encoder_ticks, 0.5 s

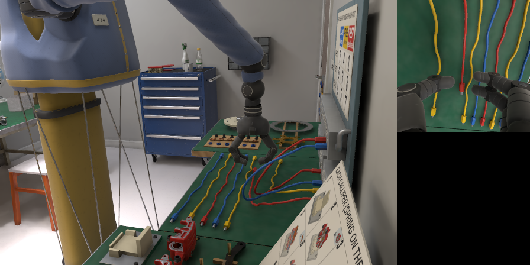R joints 93 16 -125 94 -56 0 -24, 742 -25 55, 0 1 -100, -98 -19 0, 35, tips 0 -30 159, 15 28 160, -15 27 160. Torso joints 845. Base. Camera 1048 -1068 499, -42 86 -29, 90 43 -5
3101,2230,631,3114,1412,2052,1778,35,0,-30,159,15,28,160,-15,27,160,845,0,0,2048

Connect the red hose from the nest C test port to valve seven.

3060,2217,631,3051,1426,2088,1750,16,0,-21,159,15,17,160,-15,18,160,845,0,0,2048
